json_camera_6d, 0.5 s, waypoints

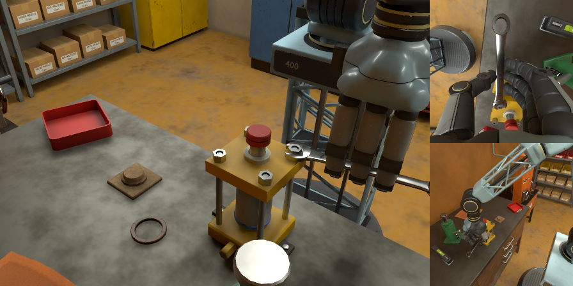R 196 29 522, -2 85 53, -48 46 -75, 12, tips 0 -21 176, 30 13 178, 0 14 178, -30 15 177. Base. Camera 1398, 0 -81 -58
{"arm": {"position": [0.196, 0.029, 0.522], "rotation": [0.879, 0.270, -0.394, -0.477, 0.462, -0.748], "gripper": 0.012, "thumb": [0.000, -0.021, 0.176], "index": [0.030, 0.013, 0.178], "middle": [0.000, 0.014, 0.178], "ring": [-0.030, 0.015, 0.177]}, "base": [0.000, 0.000, 0.000]}

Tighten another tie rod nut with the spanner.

{"arm": {"position": [0.189, 0.034, 0.514], "rotation": [0.837, 0.314, -0.449, -0.547, 0.431, -0.718], "gripper": 0.000, "thumb": [0.000, 0.003, 0.166], "index": [0.030, 0.002, 0.173], "middle": [0.000, 0.004, 0.174], "ring": [-0.030, 0.004, 0.172]}, "base": [0.000, 0.000, -0.001]}
